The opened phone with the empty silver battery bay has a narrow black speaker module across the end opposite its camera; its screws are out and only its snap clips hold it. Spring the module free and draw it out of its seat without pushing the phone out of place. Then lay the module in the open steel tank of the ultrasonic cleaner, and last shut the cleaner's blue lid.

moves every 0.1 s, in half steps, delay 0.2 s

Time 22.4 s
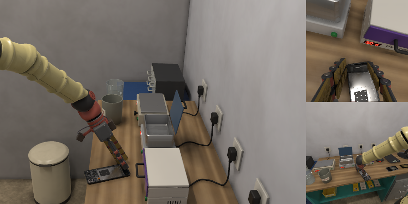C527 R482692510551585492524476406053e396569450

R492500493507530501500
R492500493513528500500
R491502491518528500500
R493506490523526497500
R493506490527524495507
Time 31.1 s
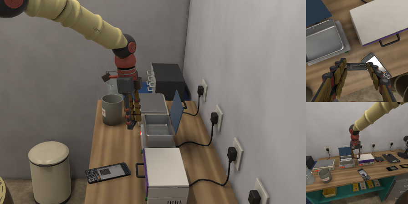C527 R492654522512599497479500402052e415539459

R559514569502480508500
R550514560503484505500
R541512553503486505500
R533508541504488503500
R526506532504490503500
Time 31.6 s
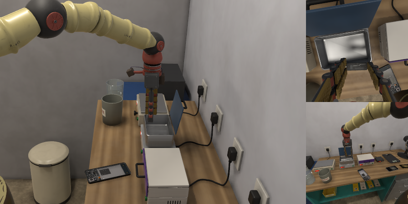C527 R508657541502600499498499400052e432555474

R513502516
hold
R498494496
hold
R497500499
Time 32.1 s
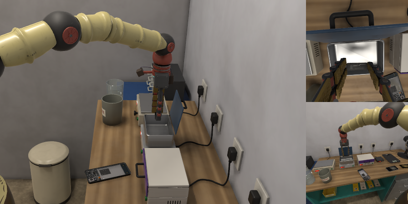C527 R514659549499600500506500400052e439564479

R497522499
R496544497
R497560495
R498562496
R496558497
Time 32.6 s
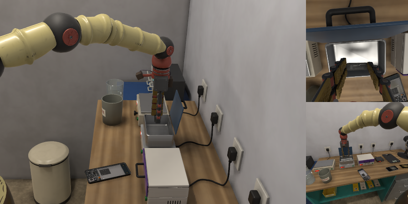C527 R514664549500600500505500400052e439566480

R496550497
R496536497
R496526497500500500512
R498512496
R498502496
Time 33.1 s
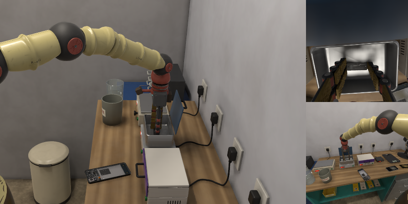C527 R514679549500600500505500400052e441572482

hold
hold
hold
hold
hold
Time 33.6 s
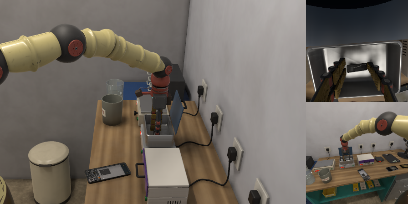C527 R514681549500600500505500400060e442573482

hold
hold
R496494497
R496484497e505504506
R496470497e505492506
R499456498e505482504
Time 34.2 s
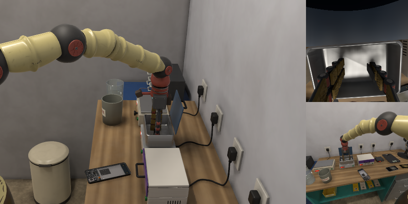C527 R514681549499600500505500400064e442573482

R498454496e505480506
R498462496e508482507
R498464496e508482507
R497464499e506484508
R497462499e505484506
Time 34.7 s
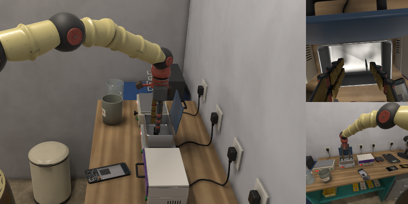C527 R514672549500600500505500400064e441565482

R496464497e506486508
R498466496e508486507
R498466496e508486507
R498468496e508486507
R496464497e506486508
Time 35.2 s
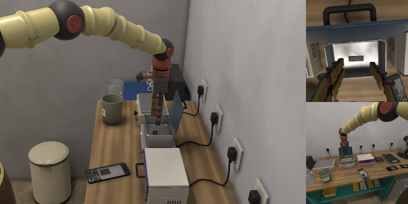C527 R514663549499600500505500400064e441557482

R496468497e506488508
R499468498e508490507
R498470496e508490507
R499468498e508490507
R496468497e506488508
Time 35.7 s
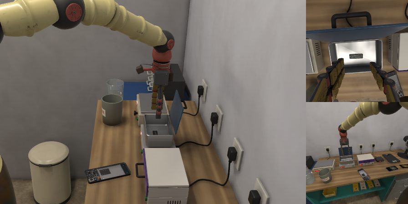C527 R514656549500600500505500400064e441549482

R496468497e506488508
R496466497e506488508
R498468496e508492507
R498472496e508494507
R498476496e508496507
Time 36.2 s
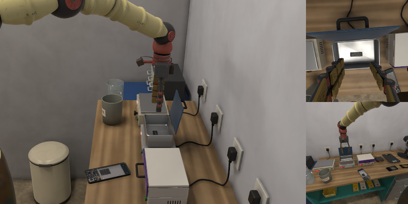C527 R514648549499600500505500400064e441541482

R496476497e508496507
R497474499e506496508
R496476497e508496507
R498482496e509500509
Re509506509
